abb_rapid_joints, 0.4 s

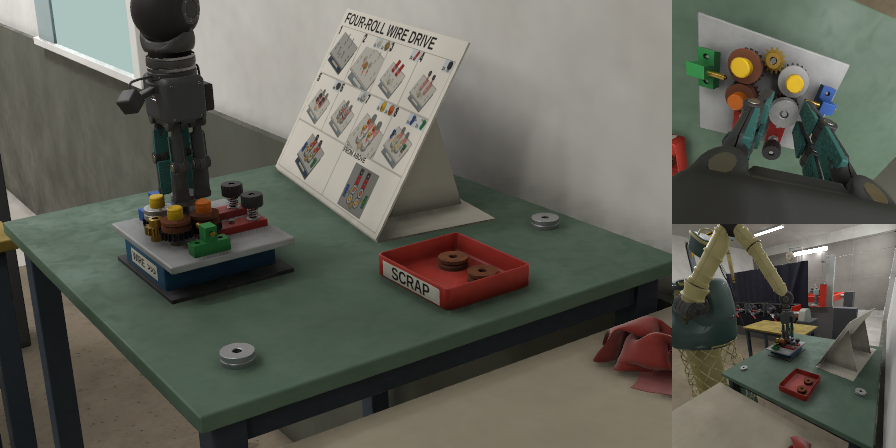R joints 148 -11 11 116 6 -31 30, 644 -72 972, 0 0 -100, 34 94 0, 37. Torso joints 638. Base. Camera -263 -1078 1379, 73 60 -34, 62 -78 -5
MoveAbsJ [147.9,-10.7,10.6,116.0,6.0,-30.7,29.7], vmax, fine, tool0;
g_MoveTo 36.7;
Set_torso [637.9];
Set_base [0.0,0.0,0.0];

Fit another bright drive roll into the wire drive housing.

MoveAbsJ [146.9,-10.8,10.5,116.0,6.0,-29.7,29.6], vmax, fine, tool0;
g_MoveTo 30.4;
Set_base [0.2,0.0,0.0];
